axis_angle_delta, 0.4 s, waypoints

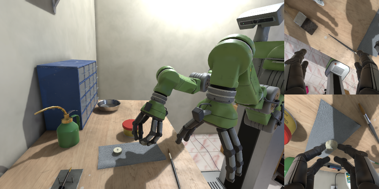R 670 275 64, 38 30 -87, -63 78 0, 27, tips 18 -21 146, 18 22 146, -18 13 144, -18 -12 144. L 524 434 127, 8 4 -100, 46 -89 0, 126, tips 18 74 147, 18 -74 147, -18 -74 147, -18 74 147. Camera 739 729 376, -12 -95 -29, -99 11 5

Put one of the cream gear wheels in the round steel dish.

right position: 0.1 -0.6 1.5; rotation: -0.20 0.06 -0.98 0.2; gripper: 1.2; thumb: 0.0 0.6 -0.2; index: 0.0 -1.0 -0.3; middle: 0.0 0.0 0.0; ring: 0.0 0.0 -0.1
left position: 0.0 0.0 0.0
